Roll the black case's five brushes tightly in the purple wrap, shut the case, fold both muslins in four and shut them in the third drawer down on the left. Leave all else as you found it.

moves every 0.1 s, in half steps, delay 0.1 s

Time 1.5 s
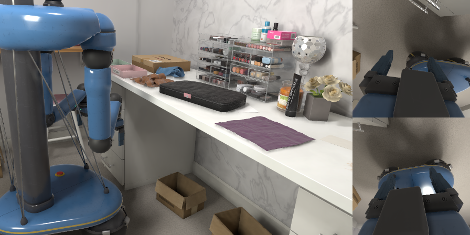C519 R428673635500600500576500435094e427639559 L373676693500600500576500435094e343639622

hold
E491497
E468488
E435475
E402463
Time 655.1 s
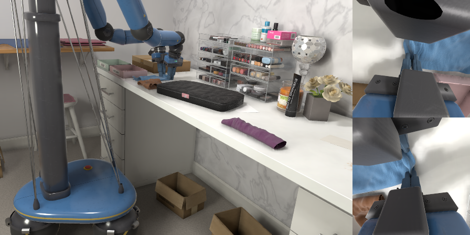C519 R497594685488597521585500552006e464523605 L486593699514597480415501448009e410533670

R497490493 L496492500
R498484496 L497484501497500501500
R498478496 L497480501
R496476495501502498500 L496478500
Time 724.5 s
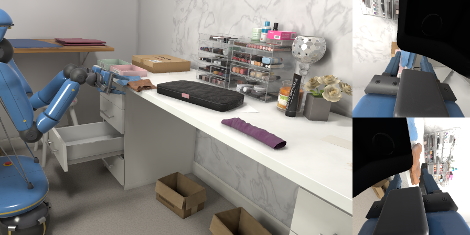C519 R446592623583526550522403514059e349636571 L430593650582526551478597486060e319624638

R527504517 L528502515
R527502517 L527502517
R525502516 L525502516
R515502510 L515502510
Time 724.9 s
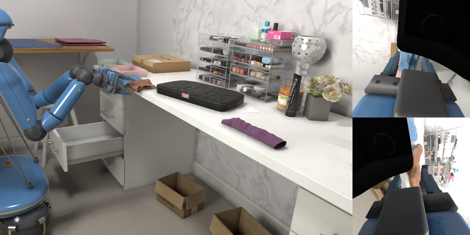C519 R452593627583526550522403514059e353635573 L436594654582526551478597486060e323622640

R505500503 L505500503
hold
hold
R498500499500500500465 L500500500500500500465
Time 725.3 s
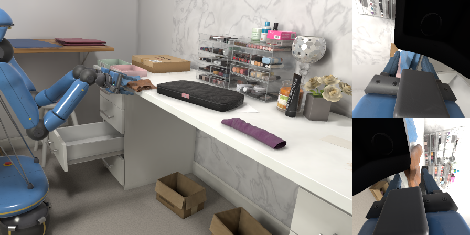C519 R454594628583526550522403514059e355634574 L438594655582526551478597486060e324622640

hold
hold
L498498499
hold
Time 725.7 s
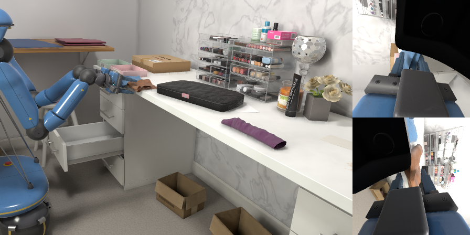C519 R454594628583526550522403514043e355635574 L438594655582526551478597486030e324622640

hold
R500498500500500500490 L500500500500500500475
R500498500500500500490
R500500500500500500493
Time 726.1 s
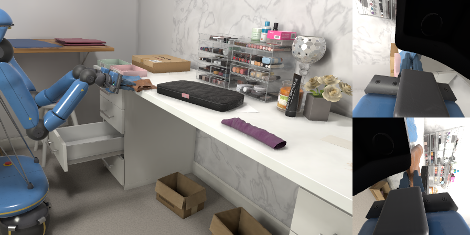C519 R454594628583526550522403514014e355634574 L438594655582526551478597486005e324622640

R500500500500500500493
R500500500500500500493
R500500500500500500494
hold
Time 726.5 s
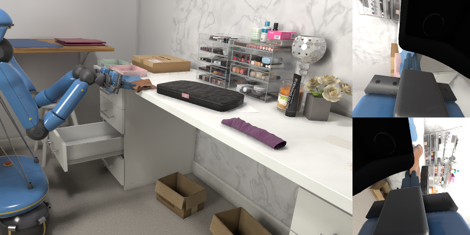C519 R454594628583526550522403514004e355634574 L438594655582525551479597487004e324622640

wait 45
R495490497499498502497 L493492496498500503504
R488478493497498505500 L488482493497500505500
R485474490497500505500 L485478490496500507500
R485478490497500505504 L484476492496500507500
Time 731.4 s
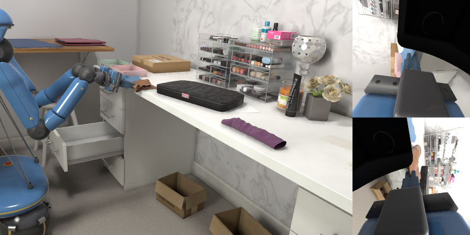C519 R453592628582528551524404515003e356634574 L437592654582528550476596485004e325621640

R481486488497500505500 L481484488497500505500
R478492486498500503500 L476494485498500503500
R475498487498500503500 L474498486498500503500
R474498486497500505500 L474496486498500503500
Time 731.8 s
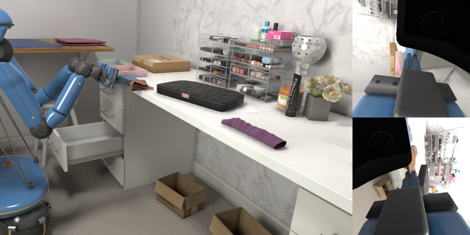C519 R449588625581532550527405517003e358633575 L433589651581532549473595483004e325620638

R474498486 L475498487498500503500
R474498486498500503500 L475498487497500505500
R474498486497500505500 L474498486
R474500486497500505500 L474500486497500505500
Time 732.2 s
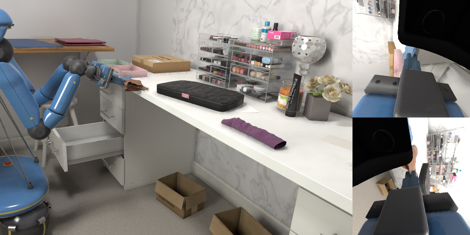C519 R443588622580535549530406519003e356634574 L427588648580536548470593481004e323621637

R475510491495500508500 L474510493495500508500
R475520499492500514500 L473518497492500514500
R475524503490500515500 L474524500492500516500
R473524502490500515500 L473524502492500516500
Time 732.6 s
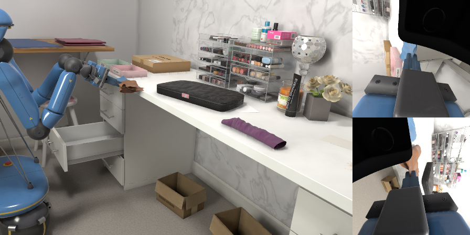C519 R437590620577542547536409522003e356634574 L421590646577543547464590477004e322622636

R473524502492500516500 L473524502490500515500
R473524502492500516500 L475524503490500515500
R478524510492500514500 L478524510493498512500
R483526515494500510500 L482526514494498510500
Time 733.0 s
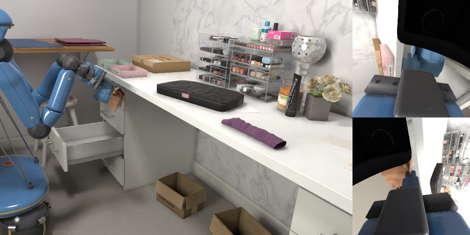C519 R431596620571554544546416528003e356634576 L415596647572555543453584472004e321623637

R484526518496500507500 L484526518495500508500
R484526518496500507500 L484524518496500507500
R484524518496500507500 L484524518496500507500
R484524518496500507500 L484526518496500507500
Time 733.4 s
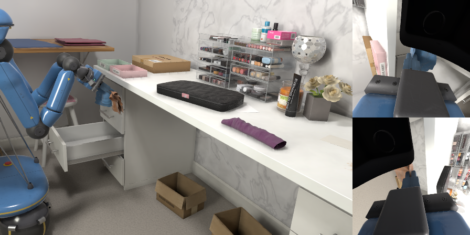C519 R427602624568561542552420532003e353634577 L411602650568561541448579468004e319625640

R484524518496500507500 L484524518496500507500
R484526518495500508500 L484524518495500508500
R482526517495500508500 L484526518495500508500
R482524517496500507500 L484526518496500507500
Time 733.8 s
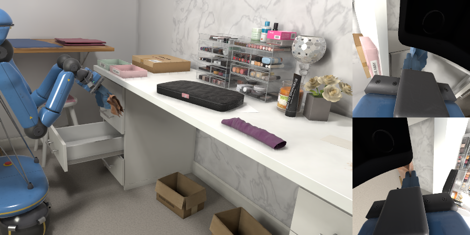C519 R424607628564566539556425534003e351635578 L408607654564566539444575465004e316627643

R484524518496500507500 L484524518496500507500
R484524518496500507500 L484524518496500507500
R484524518496500507500 L484524518496500507500
R484522518496498507500 L484524518497500508500
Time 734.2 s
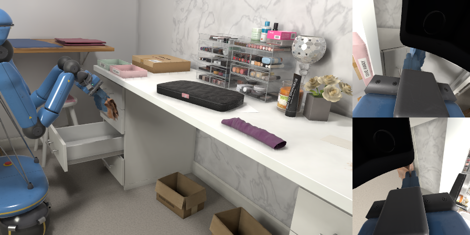C519 R420613632561570537560429537003e349635579 L404613659561571536440571463004e313629646

R491514511 L489514510
R496504502501500503500 L496504502499500502500
hold
hold
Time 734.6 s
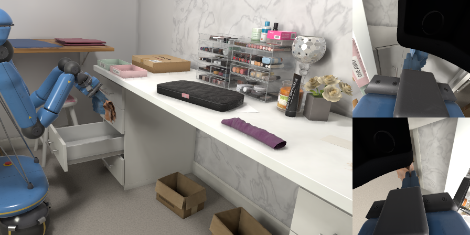C519 R418616635558573536562432538003e348635579 L402617661558573535437568462004e311630647

hold
hold
L500498500
R500500500
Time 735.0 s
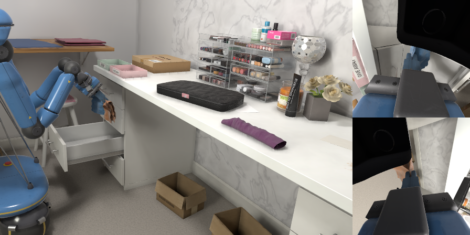C519 R418616635558573536562432538003e348635579 L402617661558573535437568462004e311630647

hold
hold
hold
hold
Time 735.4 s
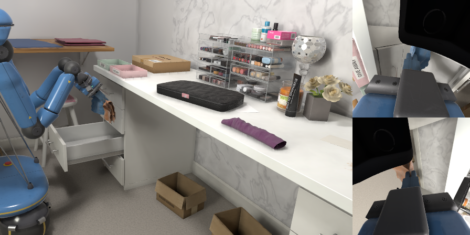C519 R418616635558573536562432538003e348635579 L402616661558573535437568462004e312630647

hold
hold
hold
hold
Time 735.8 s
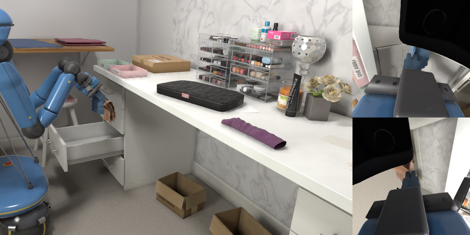C519 R418616635558573536562432538003e348635579 L402616661558573535437568462004e312630647

hold
hold
hold
hold
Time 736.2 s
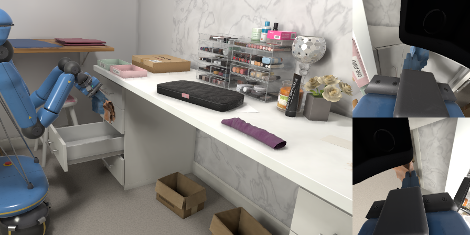C519 R418616635558573536562432538003e348635579 L402616661558573535437568462004e311630647

hold
hold
hold
hold
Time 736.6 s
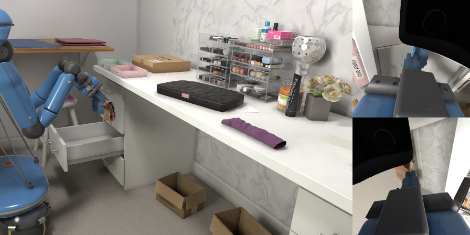C519 R418616635558573536562432538003e348635579 L402616661558573535437568462004e311630647

hold
R493510515497500501500 L492512514499500502500
R484522530496500502500 L484522530498500503500
R479528537497500505500 L481526538497500505500
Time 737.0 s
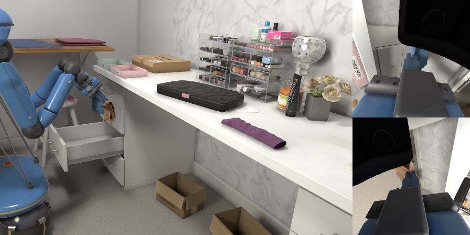C519 R417617636558573536563432538003e347635579 L401617662558574535437568462004e311630648

R480528535497500505500 L480526535497500505500
R480528535497500505500 L482528533497500505500
R480526535497500505500 L480526535497500505500
R480524535497500505500 L480526535497500505500
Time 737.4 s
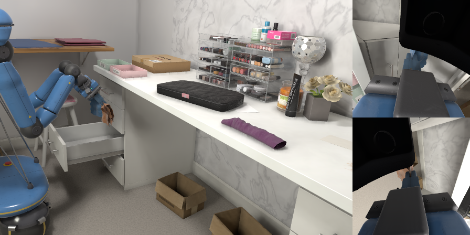C519 R413623644555576533565435540003e345636581 L397624670555577533435564460004e306633652

R480526535499500506500 L482526533497500505500
R480526535499500506500 L482526533
R480526535497500505500 L480526535498500503500
R480526535497500505500 L480526535497500505500
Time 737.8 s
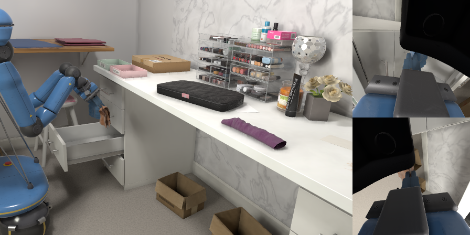C519 R409629652552579532568439541003e344635583 L393630678553579532433561459004e301634655

R482526533498500503500 L482526533499498506500
R482526533498500503500 L482526533499500506500
R480526535497500505500 L480526535497500505500
R480526535497500505500 L480526535497500505500
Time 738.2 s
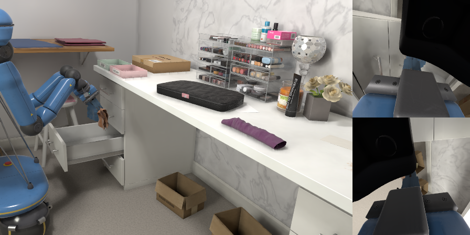C519 R405635659550581530570442542003e343635586 L389635685549582530430558458004e297636657

R480526535497498505500 L482526536497500505500
R482526533497500505500 L482526533497500505500
R480526535497500505500 L482526533
R481524538 L481524538498500503500
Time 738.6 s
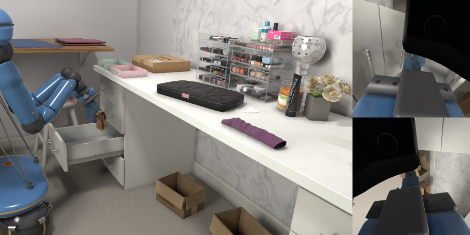C519 R400642667547584527572446544003e343633590 L385641693546584528428554456004e293636659

R480522539500500504500 L482522540
R480522539 L482520540498498503500
R482520540499500502500 L481522538
R483520539499500502500 L481522538501500503500
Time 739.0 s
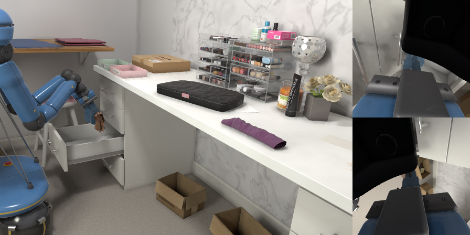C519 R396647676544586526573448544003e342632594 L380647702544586527427552455004e291637660

R480522539498498503500 L482522540501500503500
R482522540 L482520540498500503500
R482522540500500504500 L482520540
R482520540 L482520540499500502500
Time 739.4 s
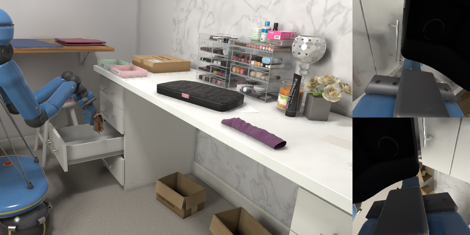C519 R392652685543587525574450546003e342630600 L376652711542587526426550455004e289637662

R481520538499500502500 L482522540498500503500
R483520539499500502500 L482522540
R484524537498500503500 L484524537501500503500
R495532527 L496534526
